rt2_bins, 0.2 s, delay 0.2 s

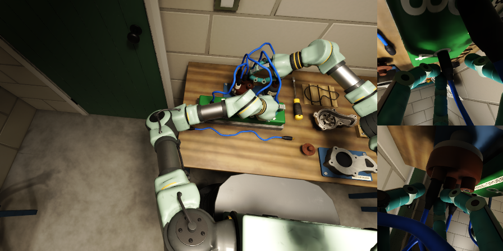R 632 26 139, 6 76 -65, -98 18 12, 15, tips 0 -32 145, 7 4 147, -7 3 147. L 495 -77 104, 32 -68 -66, 85 51 -11, 25, tips 0 45 142, 7 -4 147, -8 -3 147. Base. Camera 111 225 796, 38 5 -93, 11 -99 -1

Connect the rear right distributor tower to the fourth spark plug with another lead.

0 128 128 128 128 128 128 226 128 128 128 128 128 128 128 129 128 128 128 128 128 128 128 225 128 128 128 128 128 128 128 128 128 128 128 128
